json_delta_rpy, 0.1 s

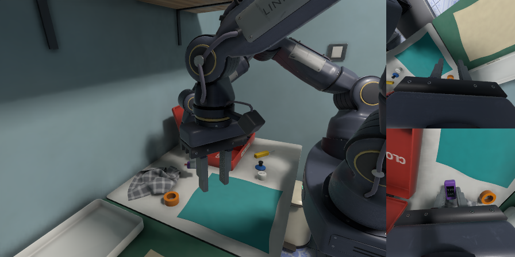R 526 62 68, 0 0 -100, -43 90 -1, 25. L 332 316 210, 0 -1 -100, 57 82 0, 35. Base. Camera 190 631 451, 47 -81 -36, -87 -49 -4

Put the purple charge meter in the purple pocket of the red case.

{"right": {"position": {"x": -3.3, "y": -20.2, "z": 4.5}, "rotation": {"roll": 0.0, "pitch": -0.1, "yaw": -1.7}, "grip": 0.00}}
